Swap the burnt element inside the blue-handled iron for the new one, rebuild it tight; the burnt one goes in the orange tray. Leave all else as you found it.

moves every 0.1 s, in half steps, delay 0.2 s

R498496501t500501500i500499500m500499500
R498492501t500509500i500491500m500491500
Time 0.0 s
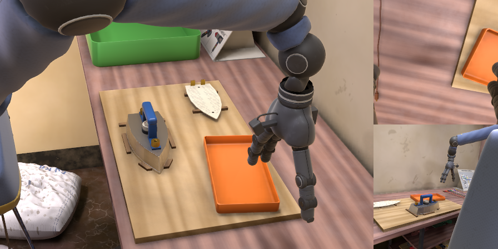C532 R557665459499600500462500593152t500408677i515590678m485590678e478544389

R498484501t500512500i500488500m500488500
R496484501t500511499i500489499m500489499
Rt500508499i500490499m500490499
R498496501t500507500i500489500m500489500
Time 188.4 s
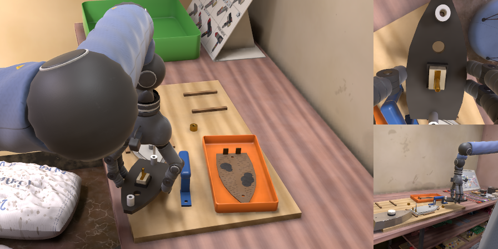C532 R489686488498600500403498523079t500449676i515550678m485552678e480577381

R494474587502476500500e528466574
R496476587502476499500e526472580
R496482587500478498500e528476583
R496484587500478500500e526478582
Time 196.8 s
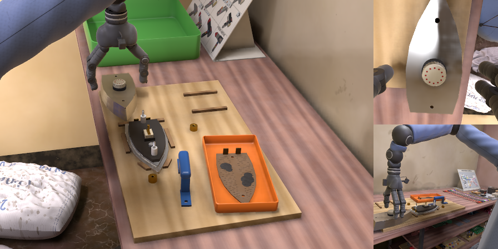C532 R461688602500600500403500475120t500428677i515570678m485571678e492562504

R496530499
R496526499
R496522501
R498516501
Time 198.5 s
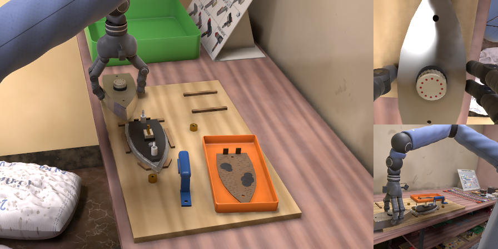C532 R461696602500600500403500475097t500434677i515553678m485554678e494566507

Rt500517499i500487499m500485499
R498492501t500517499i500487499m500484499
R498484501
R499474498
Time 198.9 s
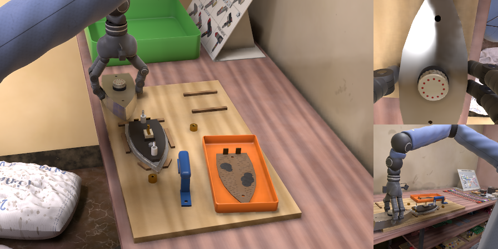C532 R461696602500600500403500475088t500440676i515550678m485552678e494566507

R500464492
R507456479
R515454462e499474451
R521456447e503472435
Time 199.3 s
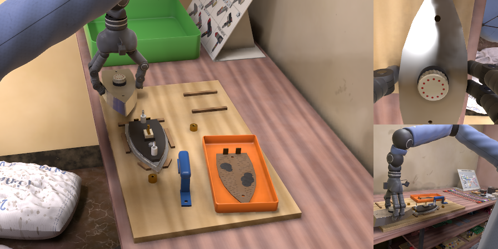C532 R462690601500600500403500475088t500440676i515550678m485552678e493564505

R523454438e503474425
R526456432e507478419
R530464427e508484414
R533474423e508490414
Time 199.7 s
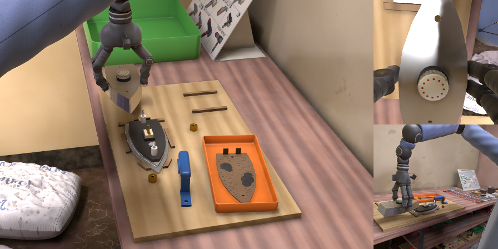C532 R467680588500600501403500475088t500440676i515550678m485552678e494557487

R533486422e508496414
R533490422e508500414
R532492419e506502413
R534492418e503504410
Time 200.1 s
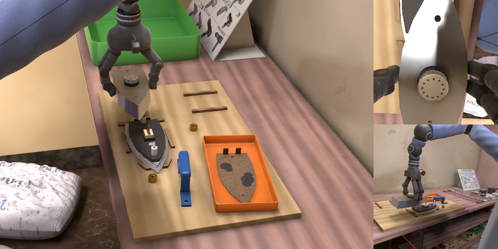C532 R475677571500600501403500475088t500440676i515550678m485552678e495555469

R534490420498498500500e500504412
R530490425e499506418
R526492432e497506425
R521502445e500512440
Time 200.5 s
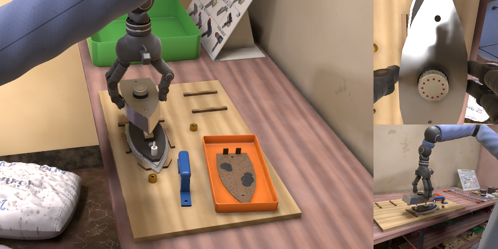C532 R481676556500600500403500474088t500440676i515550678m485552678e495555454

R516516461e505516460
R509530478e513522480
R502538492e515524497
R498536500e516524504
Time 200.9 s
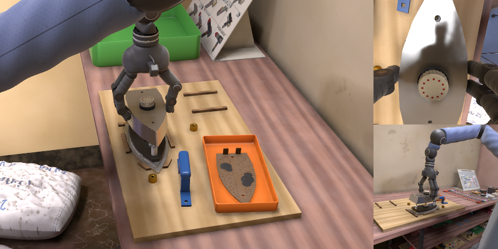C532 R486678545500600500403500474088t500440676i515550678m485552678e495557442

R496528501e514520503
R498516501e510514500
Re505508497
hold
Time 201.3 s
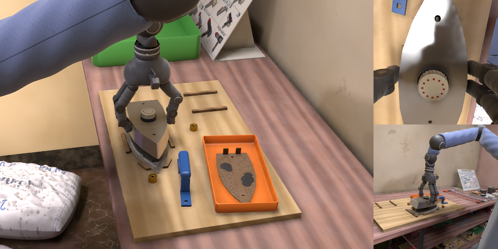C532 R486686544500600500403500474088t500440676i515550678m485552678e498561442

hold
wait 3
R496500501
R496504501
R498508501
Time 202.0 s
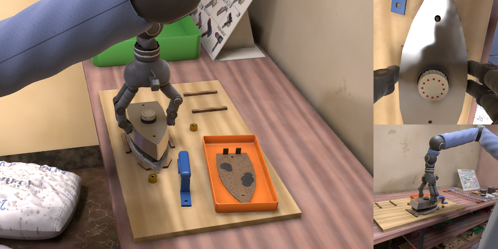C532 R486686544500600500403500474088t500440676i515550678m485552678e498562443

R498508501502498500500
R498506501
R498506500
R498508500
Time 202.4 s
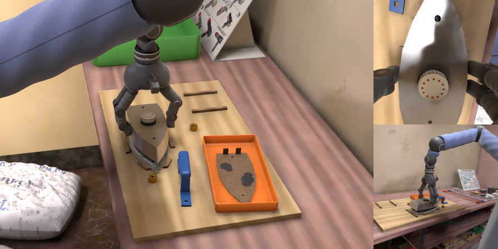C532 R486688545499600500404499474088t500440676i515550678m485552678e499564443

R498508501
hold
hold
hold
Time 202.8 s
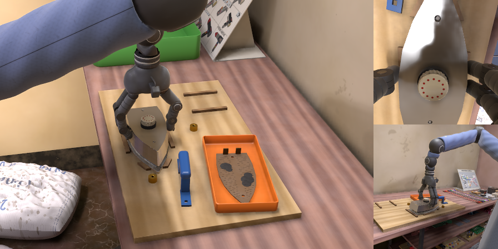C532 R486691544499600500404499473088t500440676i515550678m485552678e500565443

R496500499
R496504499
R498508501
R498508501
R498508501
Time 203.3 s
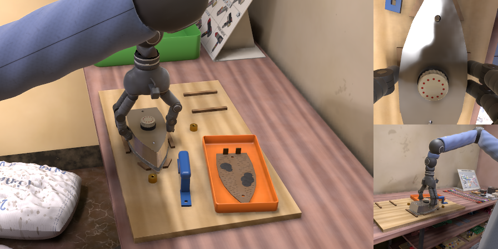C532 R486692544499600501404499474088t500440676i515550678m485552678e501566443

R498508501
R498506501
hold
R498496500
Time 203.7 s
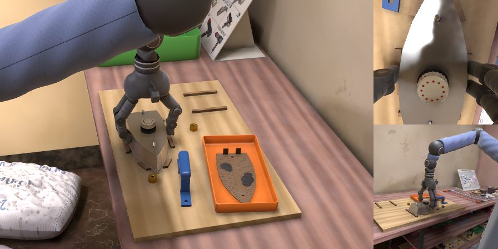C532 R486694544499600500404499473088t500440676i515550678m485552678e501567444

hold
R498498501
hold
hold
hold
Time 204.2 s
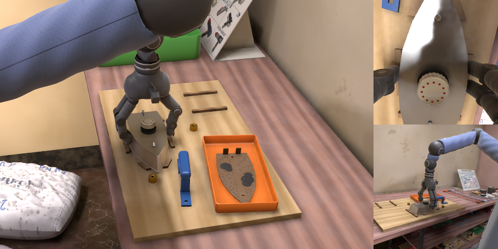C532 R486694544499600501404500473088t500440676i515550678m485552678e501567444

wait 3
R498498500500502500500t500510500i500493499m500491499
R498496500t500502500i500499500m500498500
R498484501t500499500i500501500m500501500
R496470501t500498500i500502500m500502500
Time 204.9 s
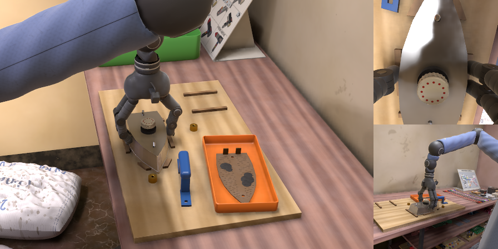C532 R486694544499600500403499474088t500440676i515550678m485552678e501567444

R496462501t500497500i500504500m500504500
R496466501t500496500i500504500m500504500
R498480501t500499500i500507500m500505500
Rt500502500i500506500
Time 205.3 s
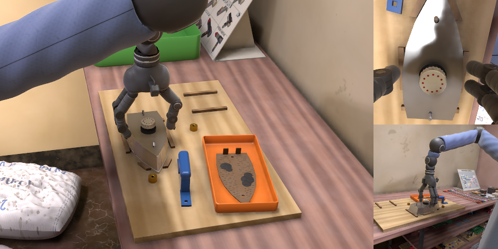C532 R486688544499600501403500474096t500437676i515553678m485556678e500564442

Rt500503500
hold
R498496501t500506500i500495500m500496500
R498494501499500498500t500506500m500495500
R498492501i500495500m500495500
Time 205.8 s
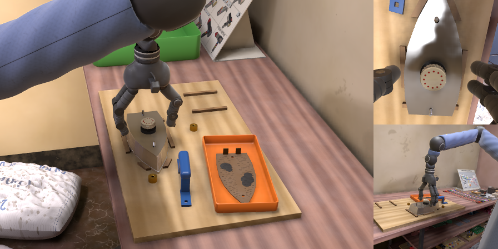C532 R486687544499600501403499474098t500438676i515559678m485559678e499564442

R498492501498502500500i500495500m500495500
R498492501t500502500i500495500m500495500
R498490501t500503500i500495500m500495500
R498490501t500505500i500495500m500495500
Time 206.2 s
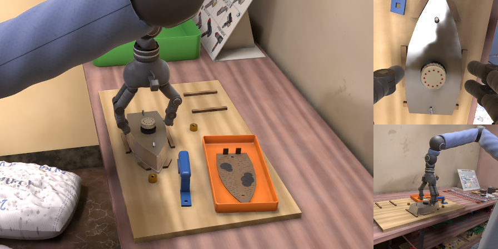C532 R486686544500600500403500475087t500444676i515553678m485554678e499563442

R498492501t500505500i500495500m500495500
R498492501t500505500i500495500m500495500
R498492501t500505500i500495500m500495500
R498492501t500505500i500495500m500495500
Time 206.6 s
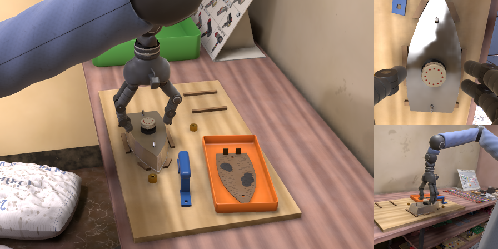C532 R486685544500600500403500475075t500449676i515547678m485547678e499562442

R498492501t500505500i500495500m500495500
R498492501t500505500i500495500m500495500
R498492500t500505500i500495500m500495500
R498492500t500505500i500495500m500495500
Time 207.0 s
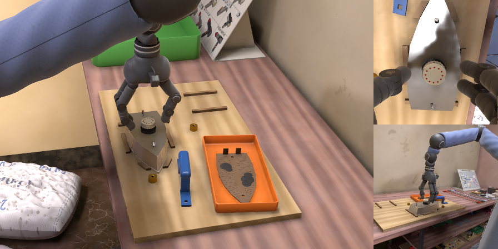C532 R486683544500600499403500475065t500454676i515542678m485542678e498562442

R498492501t500505500i500495500m500495500
R498492501t500505500i500495500m500495500
R498492501t500505500i500495500m500495500e497494497
Rt500505500i500495500m500495500
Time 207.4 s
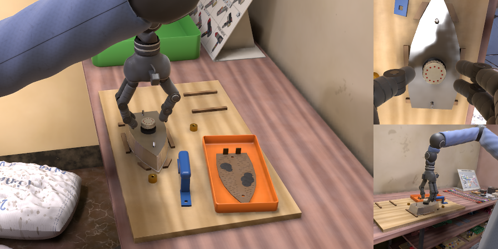C532 R486682544500600500403500475054t500460676i515536678m485537678e498561442

R498494501t500505500i500495500m500495500
R498494501t500505500i500495500m500495500
R498492501t500504500i500495500m500495500
Rt500504500i500495500m500495500
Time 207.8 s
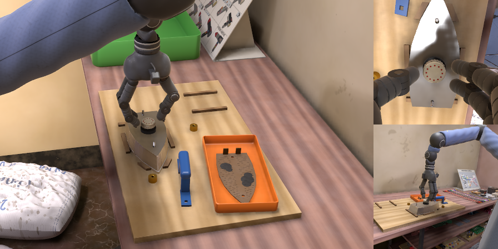C532 R486681544500600499403500475041t500467676i515530678m485530678e497560442

R498494501t500504500i500495500m500495500
Rt500504500i500495500m500495500
R498496501t500504500i500495500m500495500
Rt500504500i500495500m500495500
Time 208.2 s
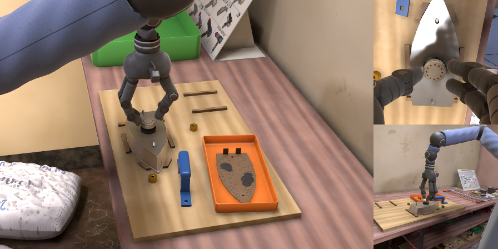C532 R487681544500600500403500475030t500472676i515524678m485525678e497560442

R498496501t500504500i500495500m500495500
Rt500504500i500495500m500495500
Rt500504500i500495500m500495500
Rt500504500i500495500m500495500
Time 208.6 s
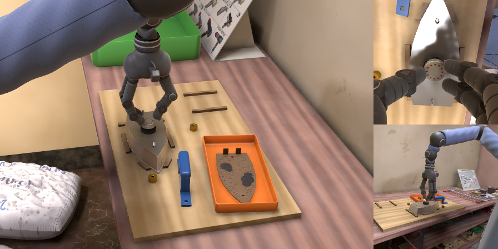C532 R487680544500600499403500475021t500476676i515519678m485519678e497560441

Rt500504500i500495500m500495500
Rt500504500i500495500m500495500
Rt500504500i500495500m500495500
Rt500504500i500495500m500495500
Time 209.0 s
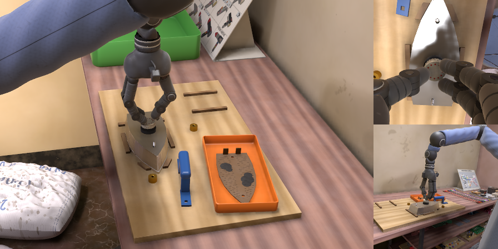C532 R487680545500600499403500475009t500481676i515512678m485513678e497560441

Rt500504500m500496500
Rt500504501m500497500
R498502501t500504501
R498506501t500505500
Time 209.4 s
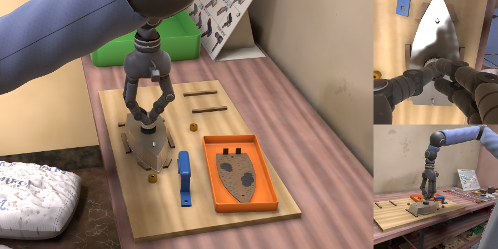C532 R487680545500600499403500475000t500486676i515508678m485508678e497560441

R498510501t500502499i500498499m500498499
R496510499t500505497i500495498m500496498
R496512499t500508496i500493497m500493497
R498514500t500510495i500492497m500493497
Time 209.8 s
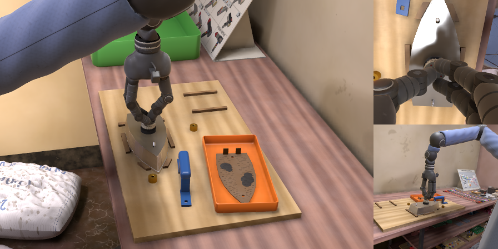C532 R487682545500600500403500475000t500490676i515506677m485506678e497560442

R498518501
R498518501
R498520500
R498524500
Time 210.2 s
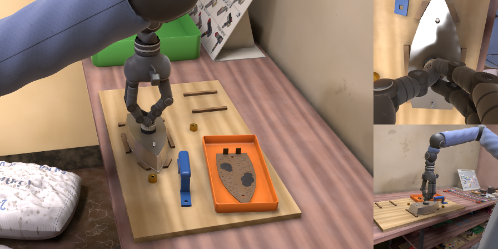C532 R487683545500600500403500475000t500493674i515503676m485503676e498561442

R498528500
R496534499i500495498
R498498501500500500500
hold
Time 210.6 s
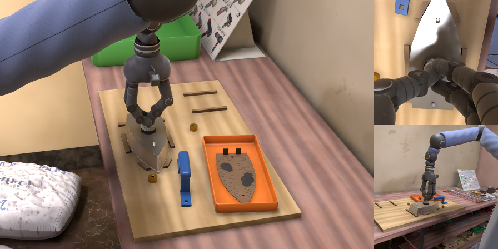C532 R487683545501600500403501475000t500493674i515503676m485503676e498562442

hold
R494500499
hold
hold
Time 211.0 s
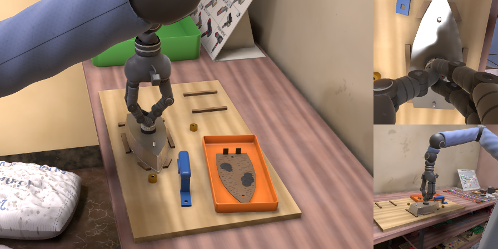C532 R487683545501600500403501475000t500493674i515503676m485503676e498562442

hold
hold
hold
hold
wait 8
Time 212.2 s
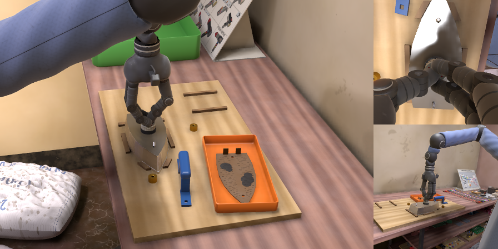C532 R487683545501600500403501475000t500493674i515503676m485503676e498562442

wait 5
R496480499t500508497
R500460492t500502499i500501500m500501500
R519458461500504500500t500487501i500515501m500515501e482486446
R538470427500508502500t500477502i500523502m500527502e481500415
R551486405500510502500t500475502i500526502e483516399
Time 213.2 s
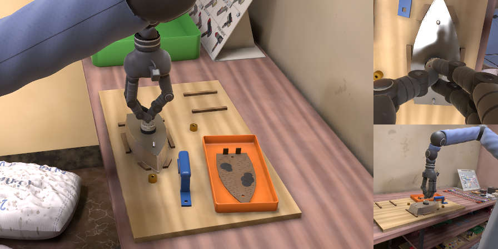C532 R488677542501600500403501476000t500491675i515506676m485506677e496559437

R554494402500510500500i500519501m500518501e482526395
R554498402498512500500i500510500e480528403
R554498402498512500500e477528406
R554498404498510500500t500499500e476528412
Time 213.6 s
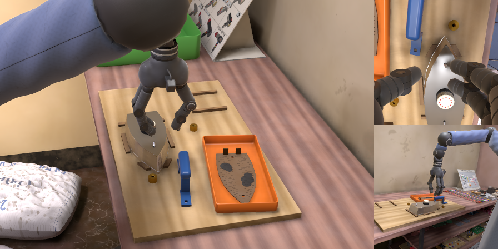C532 R498676524499600501402499482041t500467677i515531678m485531678e493562420

R548500409498510500500e478530421
R534512436499508498500
R518524467
R506518491
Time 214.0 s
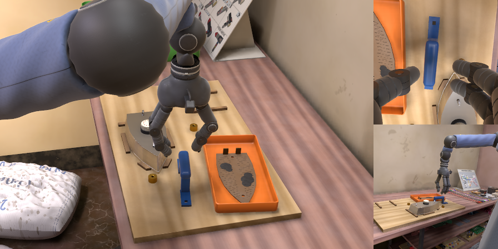C532 R510677503499600501400499491044t500466677i515533678m485533678e487569398

R500504500
R498498501498500500500
hold
R498500501
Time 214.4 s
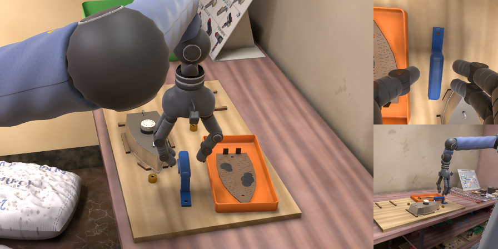C532 R511680501499600500400499491045t500466677i515533678m485533678e487571398

R496514501500502498500
R495528503500504498500
R495534503
R497532503
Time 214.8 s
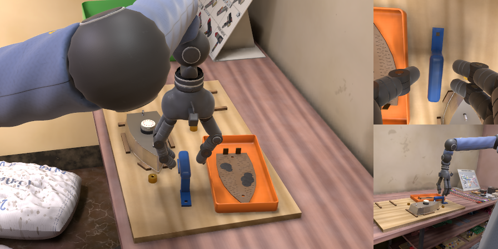C532 R511683501500600500400500492045t500466677i515533678m485533678e489572398

R498526501e506512501
R498520500
R498508501
hold
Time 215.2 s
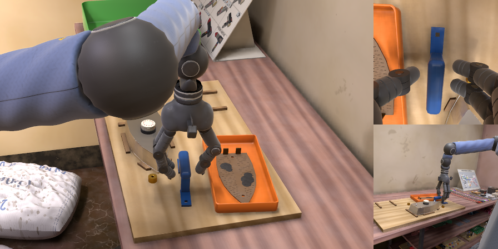C532 R511689502500600500400500493045t500466677i515533678m485533678e490575399

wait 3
Rt500509500i500492500m500491500
Rt500512500i500488500m500487500
Rt500512500i500488500m500487500
Rt500504500i500497500m500497500
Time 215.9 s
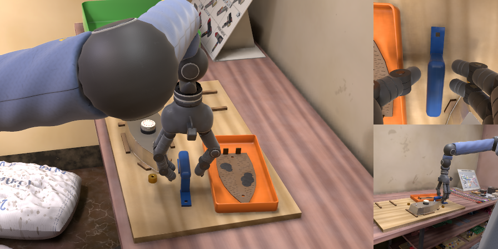C532 R511690502500600500400500493032t500472677i515527678m485527679e490575399

Rt500508497i500494498m500493498
Rt500519492i500486495m500485494
Rt500529486i500478491m500477490
Rt500529486i500477491m500476490
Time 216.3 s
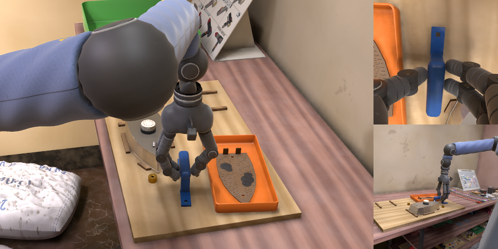C532 R511690502500600500400500493021t500478676i515522678m485521678e490575399

R498492501m500476490
R498484501i500477491
R495470503
R492456508500498500500
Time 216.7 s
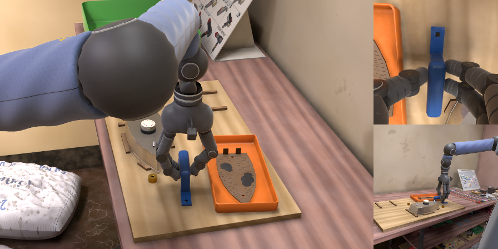C532 R511689502500600500400500493018t500480675i515521677m485520678e490575399

R485442521500496500500
R477434538498494500500e494460527
R466434558498492500500e488434549
R456440574500490500500e485424564
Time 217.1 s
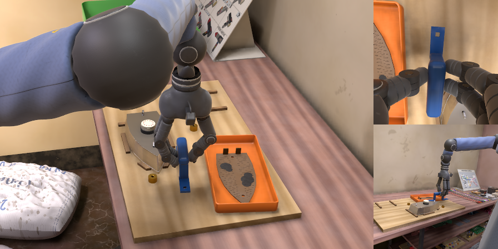C532 R508678505500600500400500490018t500480675i515521677m485520678e488569402

R450452581500488500500e492438568
R447464584500488502500e504460571
R447476586501490502500e510472572
R449482586502490500500e511478575
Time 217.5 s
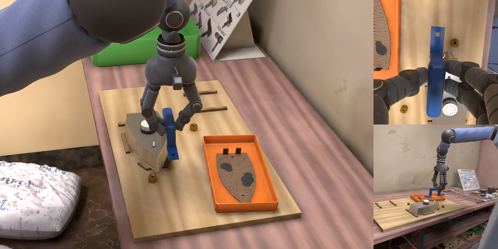C532 R499668522500600499402500482018t500480675i515521677m485520678e487554417

R453492577502492500500e512488569
R461508561500494500500e516500555
R475520537502496500500e516510535
R488524516
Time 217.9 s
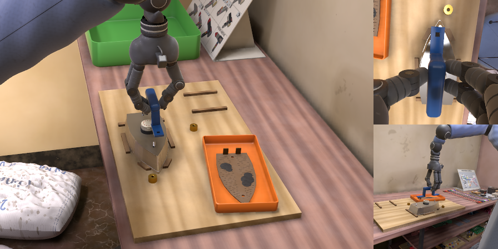C532 R490667536500600499403500477018t500480675i515521677m485520678e488550430

R495520503
hold
hold
hold
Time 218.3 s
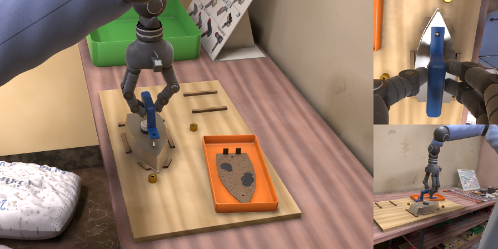C532 R488672539500600500403500476018t500480675i515521677m485520678e491552435

hold
R498504501500498502500
R500510502499498504500
R500512502499498506500
R500508502499498504500
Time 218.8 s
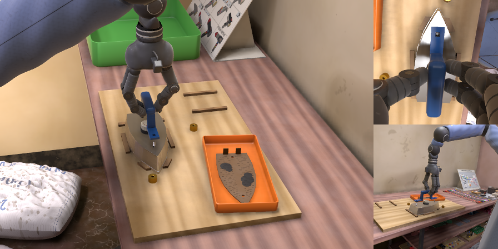C532 R488672540500600500403500475018t500480675i515521677m485520678e491552435

hold
hold
R496498501
hold
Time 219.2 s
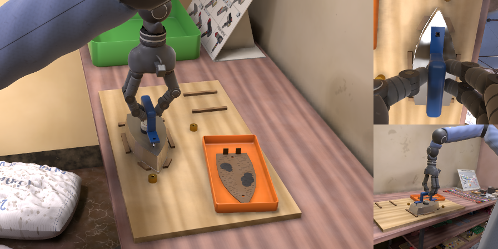C532 R489675540497600499403497474018t500480675i515521677m485520678e492554436

hold
R498502501
R498506501
R498508501498500501500
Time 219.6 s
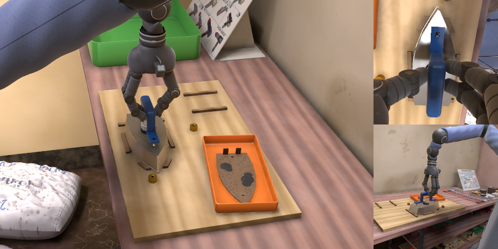C532 R488675540497600499403497474018t500480675i515521677m485520678e492554436

R498508501
R498508501500500500500
R496510499
R496510499
